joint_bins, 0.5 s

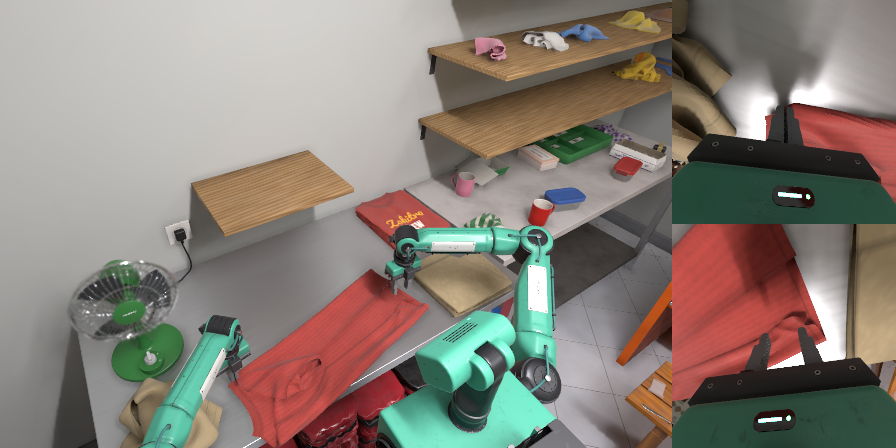R joints 118 43 -106 106 -70 89 -121, 550 -204 940, -1 -1 -100, -1 -100 1, 41. L joints 124 64 -123 107 -77 84 -128, 541 387 875, 1 1 -100, 23 -97 -1, 2. Torso joints 459. Base. Camera -214 467 1974, 69 -38 -61, -48 -88 1

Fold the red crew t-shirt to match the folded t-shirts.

128 128 128 128 128 128 128 95 119 116 133 106 131 126 110 5 128 128 128 128
